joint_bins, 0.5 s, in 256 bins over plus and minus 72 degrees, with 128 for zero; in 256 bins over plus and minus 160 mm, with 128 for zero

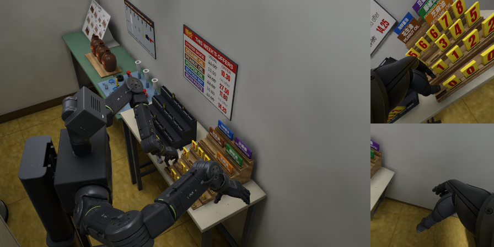R joints -29 134 41 109 97 -56 53, 528 -227 405, 0 0 -100, 100 0 0, 81, tips 13 -10 103, 18 89 104, 3 90 105, -11 90 102, -24 88 86. L joints 88 61 -124 139 24 -80 114, 393 229 100, 1 0 -100, -94 -34 -1, 11, tips 13 -23 105, 13 -56 106, 5 -36 62, -8 -34 56, -18 -33 50. Torso joints 741. Base. Camera 251 -849 1344, 14 73 -67, 98 -19 0

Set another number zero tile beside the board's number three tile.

128 128 128 128 128 128 128 255 128 128 128 128 128 128 128 128 128 128 128 128 128 128 128 132 118 119 124 127 130 138 35 128 128 128 128 128 128 128 128 128 128 128 128 128 128 128 129 128 128 128
